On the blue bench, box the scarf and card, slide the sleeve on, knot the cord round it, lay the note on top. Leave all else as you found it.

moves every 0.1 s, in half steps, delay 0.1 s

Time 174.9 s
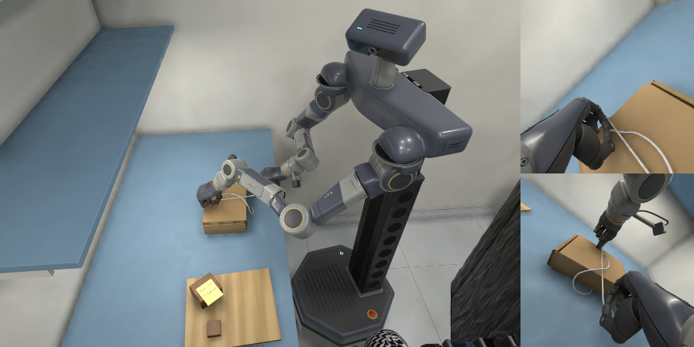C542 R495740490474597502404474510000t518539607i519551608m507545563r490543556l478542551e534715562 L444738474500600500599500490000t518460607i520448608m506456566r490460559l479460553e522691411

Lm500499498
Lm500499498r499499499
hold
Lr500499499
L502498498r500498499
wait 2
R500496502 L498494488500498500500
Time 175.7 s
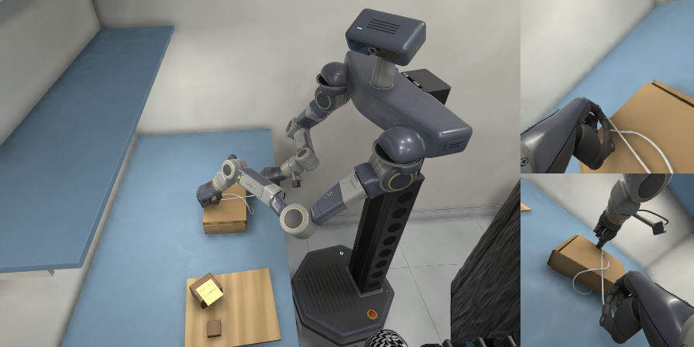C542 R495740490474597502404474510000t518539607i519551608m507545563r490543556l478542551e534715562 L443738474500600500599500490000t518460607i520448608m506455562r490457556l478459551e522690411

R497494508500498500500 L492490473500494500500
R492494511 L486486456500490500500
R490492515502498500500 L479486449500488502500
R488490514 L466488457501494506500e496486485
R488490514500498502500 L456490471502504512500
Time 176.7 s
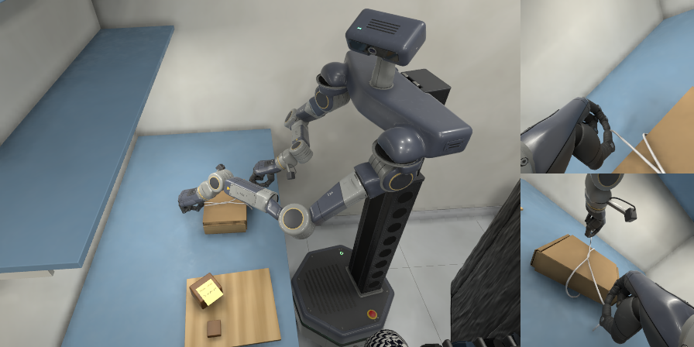C542 R490736497474596502404474507000t518539607i519551608m507545563r490543556l478542551e533709571 L425736466484599503597517481000t518460607i520448608m506455562r490457556l478459551e521688409

R511504506 L463502503
R512504502 L472502500
R510502501 L482502501
L492500499
L500498498
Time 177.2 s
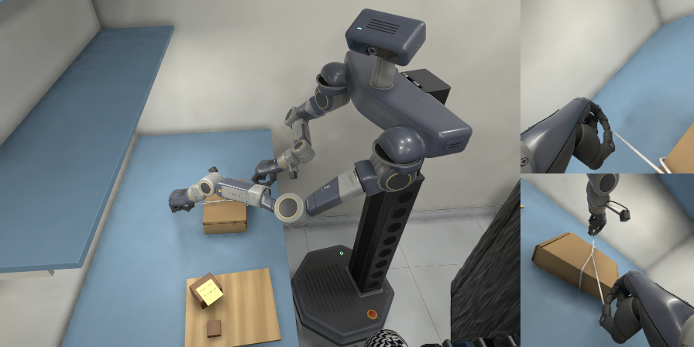C542 R492737498474596502404474507000t518539607i519551608m507545563r490543556l478542551e534707573 L416737467480598505595520477000t518460607i520448608m506455562r490457556l478459551e518685417

R502500498500498500500
hold
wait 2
R504498501 L502498498
R506498501 L500498498
R506498501 L498498498
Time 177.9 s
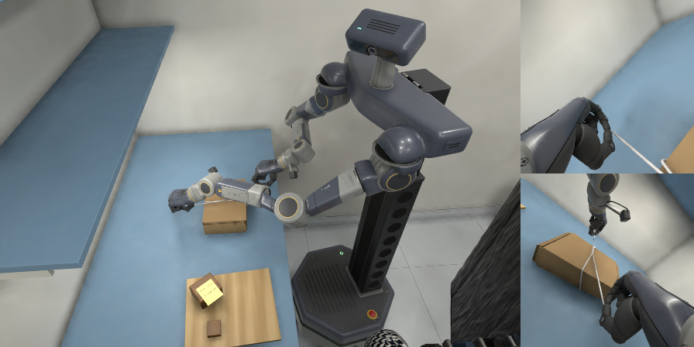C542 R492737498474597502404474506000t518539607i519551608m507545563r490543556l478542551e534707573 L416737467480598505595521477000t518460607i520448608m506455562r490457556l478459551e518685417

R506498501 L498498498
R508500501 L499498496
R508500499 L497496493
R508498499 L497496493
R508498501i503488492 L497496493
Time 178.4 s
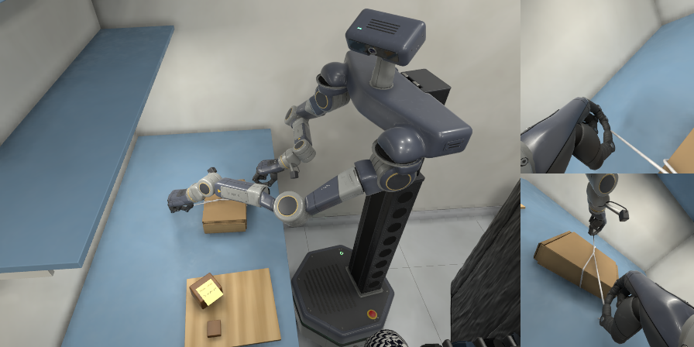C542 R493737498474596502404474506000t518539607i519551608m507545563r490543556l478542551e534707574 L415737467480598505595520477000t518460607i520449608m506455562r490457556l478459551e518684418

R510500501 L497496493
R510500501 L497496493
R502498498 L504496499
L505496497
hold
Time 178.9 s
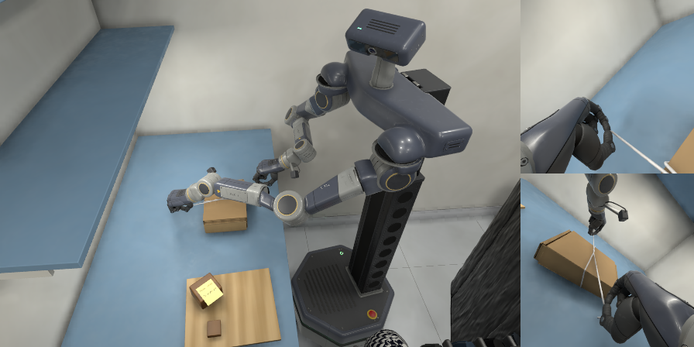C542 R493737499474596502404474506000t518540607i519551608m507545563r490543556l478542551e534706574 L415737467480598505595521477000t518461607i520449608m506455562r490457556l478459551e518684418

hold
hold
hold
R490502511 L517498482
R475506523 L533498468
R467508536498500500500t502514492 L540504457
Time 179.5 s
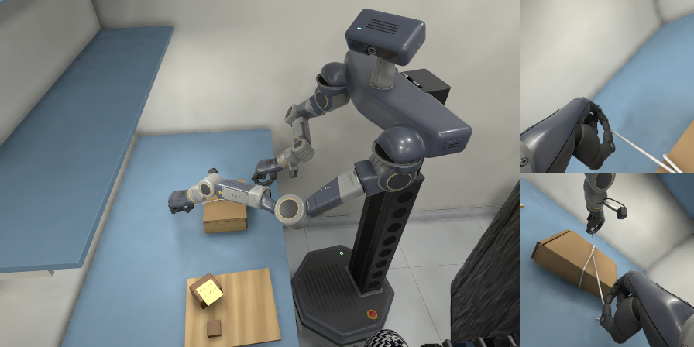C542 R491738500474597502404474506000t518539607i519551608m507545563r490543556l478542551e534706575 L417737465480598504595521477000t518461607i520449608m506455562r490457556l478459551e519685416

R464508543 L545510452
R458512542 L551512455
R455512534 L551512465
R471506520 L531508480
L511502493
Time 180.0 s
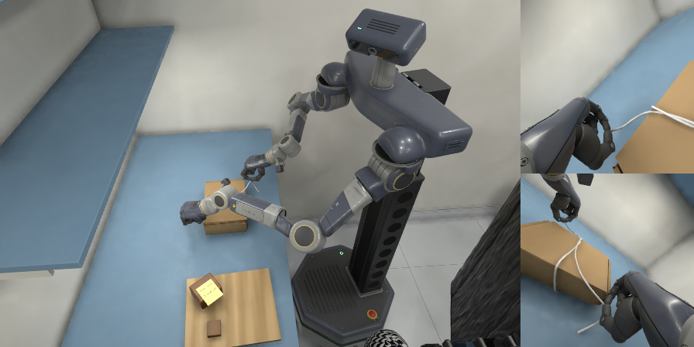C542 R480741510474597501404474506000t518540608i519551608m507545563r490543556l478542551e537696585 L429740454480598505595521477000t518461607i520449608m506455562r490457556l478459551e528695400

L502500498500502500500
L502498498
hold
hold
Rt502512492i503489492 Lt501488493i502510493m500500501
Rt501505495i501497496m500500502r500499503l501498502 Lt500495496i500503496m500501504r500501502l500500501
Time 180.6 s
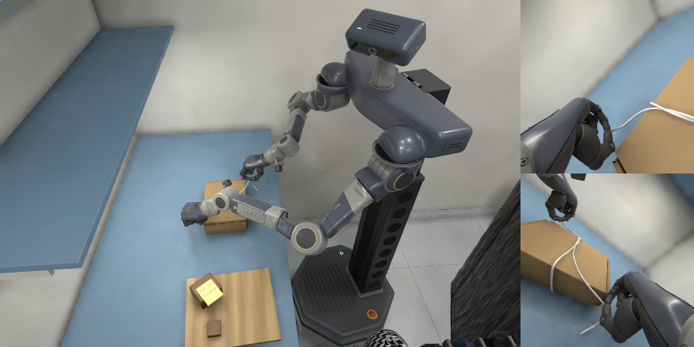C542 R479741511474597501404474506000t518540608i519551608m507545563r490543556l478542551e538696585 L429740454480598505595521476000t518461607i520449608m506455562r490457556l478459551e529696399

Rt500496498i499507499m500499507r500498508l501498506 Lt500504499i499493499m500502508r500502506l501502506
Rt500491499i499512499r500498506 Lt500509501i499488500m500501510l501502507
Rt500490500i499513500l500499504 Lt500511502i499488501r500501504
Rt500493501i499507501m500500502r500500502 Lt500507501i499493501m500499504r500500502l500501504
Rm500500505r500500502l500500502 Lr500500502l500500502
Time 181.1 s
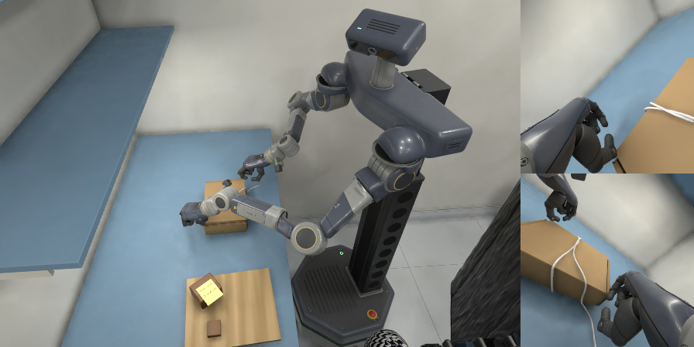C542 R479741511474597501404474506008t518531606i518563607m507544570r490541562l478540557e538696585 L429740454480598505595521476007t518469608i518437608m507457573r490459562l479461558e529696399

Rr500500502 Lt500500499r500500502
R502486500r500500502 L502486500t500500499r500500502
R502452500r500500502l500500501 L502454500e489480490
R502424498 L502424498r500501501e486468484
R502416498 L504414499r500501501e484466488
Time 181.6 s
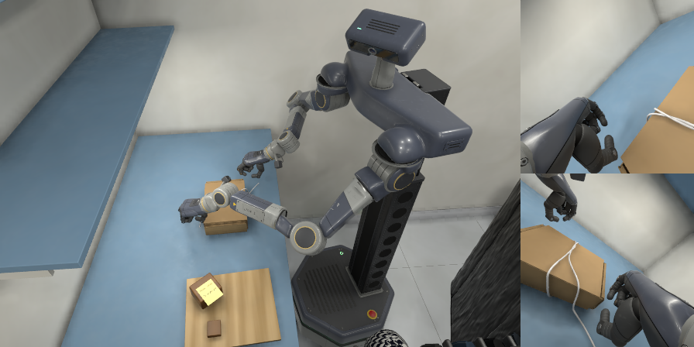C542 R479734511474597501404474506009t518530607i518564608m507544574r490540565l478540559e537695586 L429734454480598505595521477009t518470606i518436608m507456574r490459565l479461560e529694398

R502428498 L504428499e487472492
R502462498l501499501 L502462498r500500501
hold
L502498500
hold
hold
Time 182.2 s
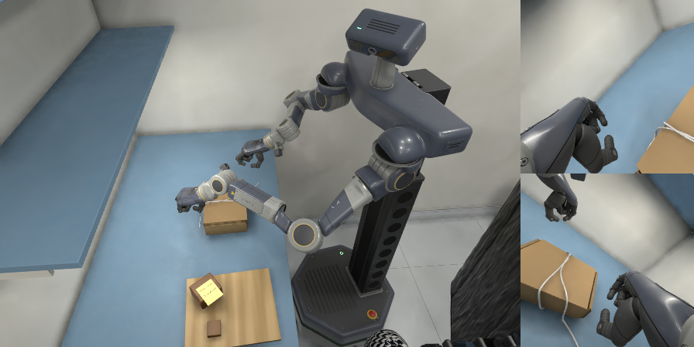C542 R479722511474597501404474506009t518530607i518564608m507544574r490540566l479539560e533694585 L429722454480598505595521476009t518470606i518436608m507456574r490460566l479461560e526688396

hold
Rt500501500
Rt515508501i499509505m499500508r500500502
Rt536524499i497539509m498512533r499501520l500499506
Rt545541488i503563500m496557550r496531550l496510531
Rt533553474i505565485m498600525r491583543l487546543
Rt505554466i509542480m500597493r493601510l479579521
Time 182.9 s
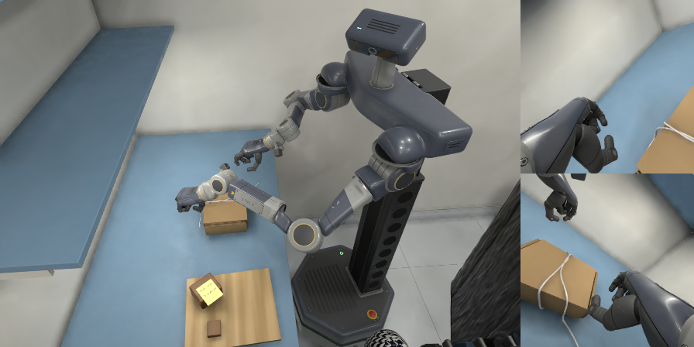C542 R479722511474597501404474506014t551550607i515600618m504556609r489542589l480538570e533694585 L429722454480598505595521476009t518470606i518436608m507456574r490460566l479461560e526688396

Rt492537475i508517487r496576482l484569499
Rt495516485m501514489l491536486
Rt496500501i499489510m500494505r501505495l499509493
Rt496483511i491458527m499452522r501473517l501492506
Rt486469515i491425527m500409503r504422515l508457513
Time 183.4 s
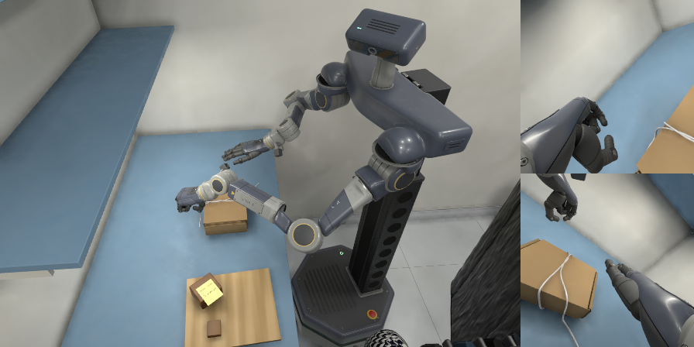C542 R479722511474597501404474506028t561602573i526640601m504648607r482644599l458616591e533694585 L429722454480598505595521476009t518470606i518436608m507456574r490460566l479461560e526688396

Rt475458508i495423515m502406465r507403477l516427490
Rt469458498i500445500m503441453r507428450l516435464
Rm502482467r504471457l515467460
Rt486484495i500492498l506495475
Rt494494498i500495499m500500494r500499494
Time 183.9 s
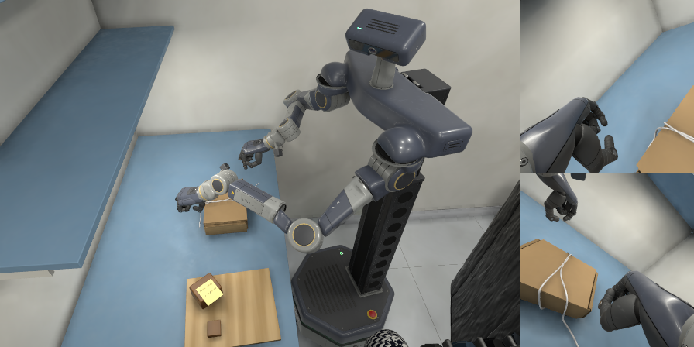C542 R479722511474597501404474506000t528550585i517551625m506544580r490540573l477539569e533694585 L429722454480598505595521476009t518470606i518436608m507456574r490460566l479461560e526688396

Rt497497497i500496499r500501495l500500496
Ri500498500r500501496 Lt501503505i499495507
Lt500515515i497482516
Lt500529518i497467516
Lt499534512i499468508
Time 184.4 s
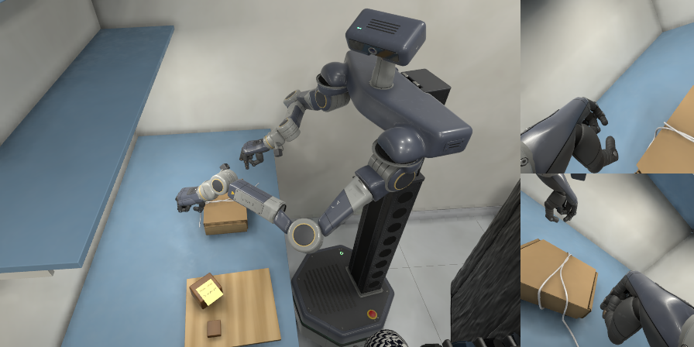C542 R479722511474597501404474506000t521544580i517547624m506544575r490540566l477538560e533694585 L429722454480598505595521476016t518474612i516429616m507456574r490460566l479461560e526688396

Lt499527503
Lt498514499i501490498
Lt498507498
hold
hold
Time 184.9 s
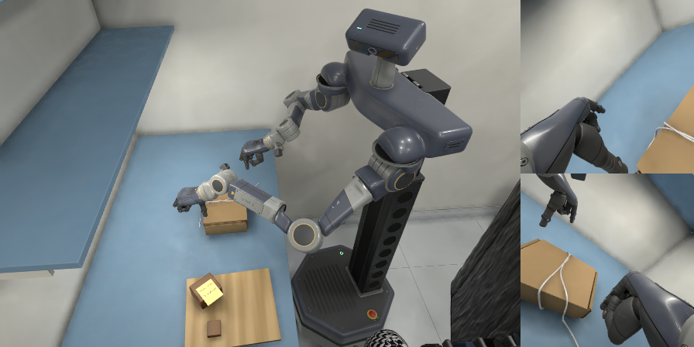C542 R479722511474597501404474506000t521544580i517546624m506544575r490540566l477538560e533694585 L429722454480598505595521476070t516510624i515395624m507456574r490460566l479461560e526688396

L511498479507484497500t500490501i500506502
L521498454513468492500t500483502i500511502
L530498430520452487500t500484501i500511501
L539498413527438484500t500487500i500512500e530522474
L542498405529432482500t500488500i500510500e532520474
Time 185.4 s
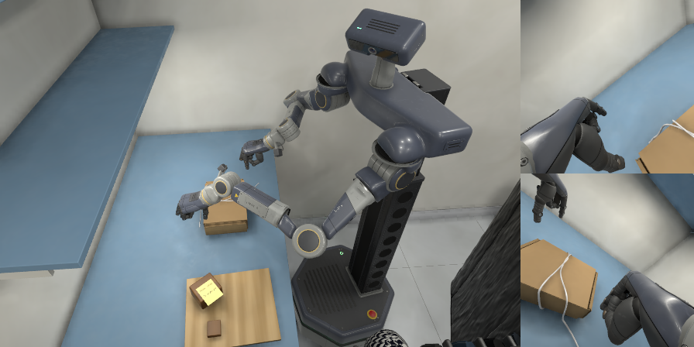C542 R479722511474597501404474506000t521544580i517546624m506544575r490540566l477538560e533694585 L433722445484598510599516500052t516497625i515405626m507456574r490460566l479461560e530692393

L542498405529430482500t499486500i499512500e529520480
L542500405529430482500t500486500i500511500e525516483
L542500405529432482500t500490500i500510500
L544498405527432482500t500492500i500512500
L546498405527430480500t500497500i500512500
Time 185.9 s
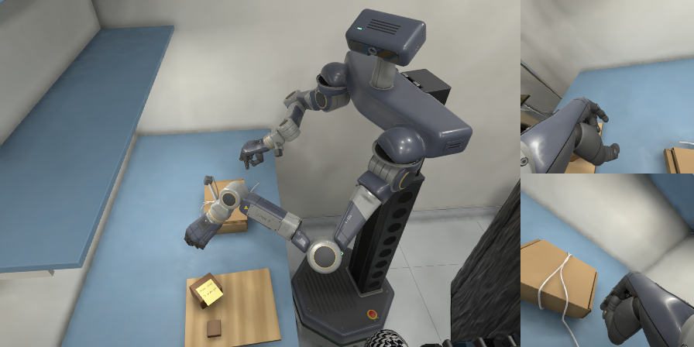C542 R479722511474597501404474506000t521544580i517546624m506544575r490540566l477538560e533694585 L444721419487595529578492562025t515479625i515421626m507456574r490460566l479461560e539697387

L545500407529430480500t500498500i500506500e512500488
L543500407529432482500e512496484
L544500405529432482500t501491498i501509498m500500499r500500499l500500499
L545500407529432482500t500498500i500503500m500500501r500501500l501500500
L545500407529432482500t500494498i500508498m499500500r500500499l500500499
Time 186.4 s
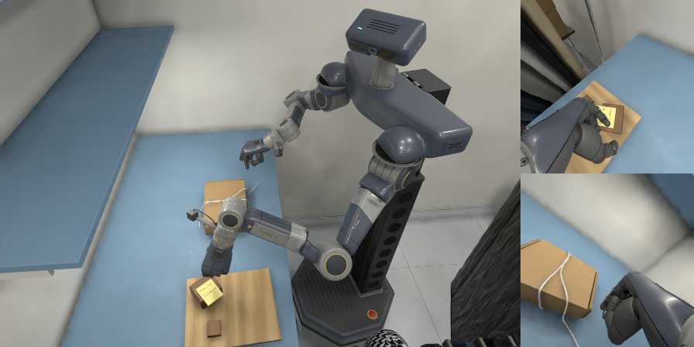C542 R479722511474597501404474506000t521544580i517546624m506544575r490540566l477538560e533694585 L456721394479587544520460590014t515474624i515432625m507456574r490460566l479461559e543698383

L545498409529432482500t499502501i499497501m500500501r500500501l500500501
L545498409529432482500e501480478
L542506417531438484500
L523542451540458502500i500499500
L502576488547478523500
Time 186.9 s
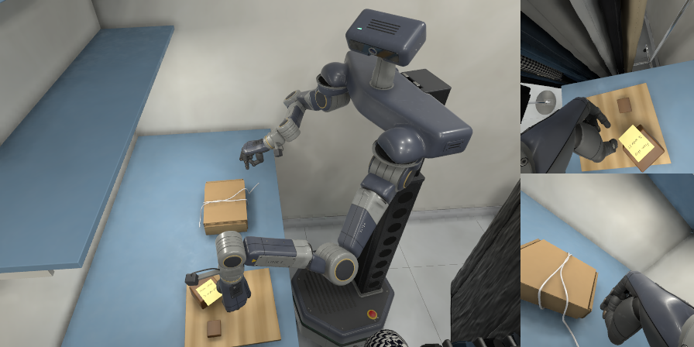C542 R479722511474597501404474506000t521544580i517546624m506544575r490540566l477538560e533694585 L467721369462578549458438567012t515472625i515434626m507456574r490460566l479461560e545696379

L493578507542492530500
L493556509529498526500
L497528508514500514500
L501508504
hold
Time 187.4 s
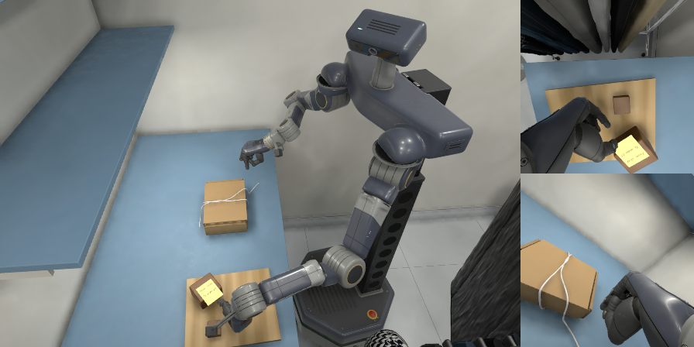C542 R479722510474597501404474506000t521544580i517546624m506544575r490540566l477538560e533694585 L465737369444550566468413538012t515472625i515434625m507456574r490460566l479461560e552705383

hold
hold
hold
L500498502
hold
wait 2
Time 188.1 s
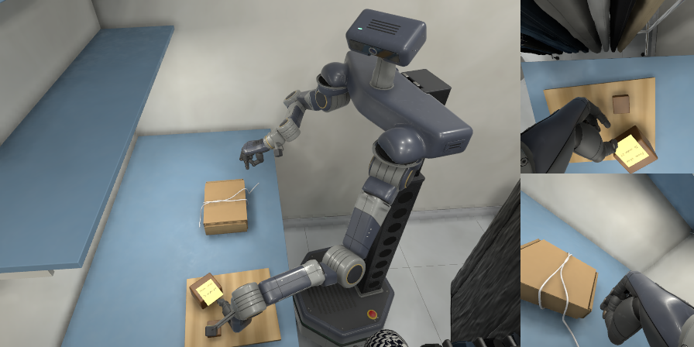C542 R479722510474597501404474506000t521544580i517546624m506544575r490540566l477538560e533694585 L465737369444550566468413538012t515472625i515434625m507456574r490460566l479461560e552705383

L492504517
L479508531
L477508533
L482504528
L484500524
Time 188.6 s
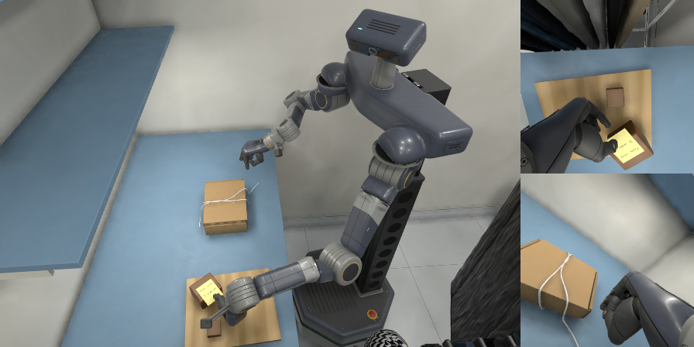C542 R479722511474597501404474506000t521544580i517546624m506544575r490540566l477538560e533694585 L461738375444550566468414538012t515472625i515434625m507456574r490460566l479461560e550706385

L485498520
L492498513
hold
L502500500
hold
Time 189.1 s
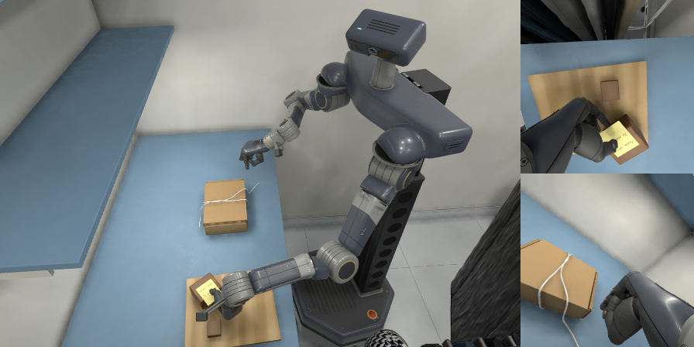C542 R479722511474597501404474506000t521544580i517546624m506544575r490540566l477538560e533694585 L458738379444550566467414538012t515472625i515434625m507456574r490460566l479461560e548706387

Lt500495500i500504500
Lt500494500i500505500
Lt500494500i500505500
Lt500494500i501506500
L502498500t500495500i501505500
